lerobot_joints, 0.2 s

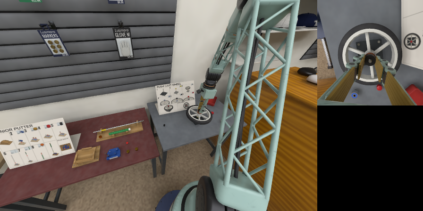R joints 34 39 113 0 28 72, 619 -394 137, 0 0 -100, 96 -27 0, 34. Torso joints 161. Camera 60 184 798, 72 -23 -66, -30 -95 0
{"j1.pos": 33.7, "j2.pos": 38.8, "j3.pos": 112.6, "j4.pos": -0.3, "j5.pos": 28.4, "j6.pos": 72.3, "grip.pos": 19, "t1.pos": 160.5}

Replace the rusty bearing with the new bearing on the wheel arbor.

{"j1.pos": 33.7, "j2.pos": 38.7, "j3.pos": 112.6, "j4.pos": -0.1, "j5.pos": 28.5, "j6.pos": 51.1, "grip.pos": 0, "t1.pos": 160.6}
